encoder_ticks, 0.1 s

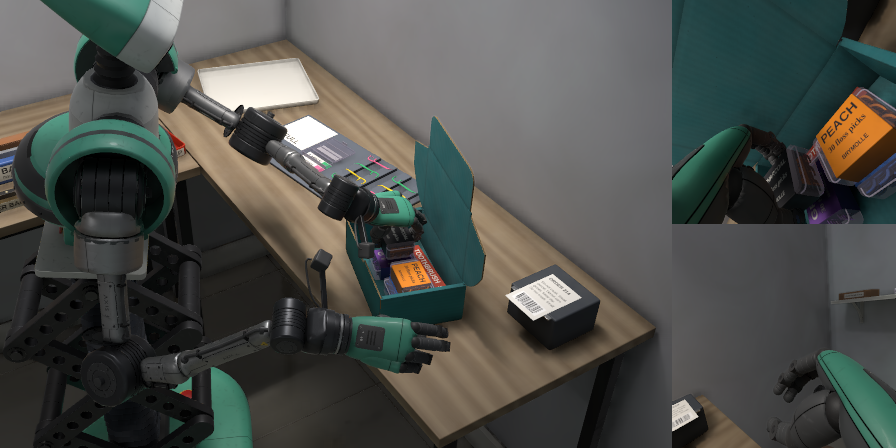R joints 0 21 35 123 42 -48 34, 516 -434 194, 74 35 -58, 63 -66 40, 24, tips 15 27 124, 24 66 125, 6 66 125, -10 41 66, -21 39 59. L joints 63 -5 -69 78 -4 -107 58, 542 -52 83, 10 41 -91, -98 -12 -16, 52, tips 13 -13 125, 24 -79 126, 7 -81 125, -10 -43 56, -22 -42 51. Torso joints 223. Base. Camera 250 -1339 1120, 11 79 -61, 99 -13 0
2045,2285,2447,3444,2526,1500,2434,24,15,27,124,24,66,125,6,66,125,-10,41,66,-21,39,59,2763,1997,1262,2940,2007,829,2707,52,13,-13,125,24,-79,126,7,-81,125,-10,-43,56,-22,-42,51,223,0,0,2048

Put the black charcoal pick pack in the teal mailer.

2046,2285,2447,3445,2526,1498,2435,24,15,27,125,24,67,126,6,66,125,-10,40,66,-21,39,60,2769,2000,1235,2925,2026,841,2733,37,14,-29,123,23,-73,125,6,-73,124,-10,-42,56,-21,-42,51,222,0,0,2048
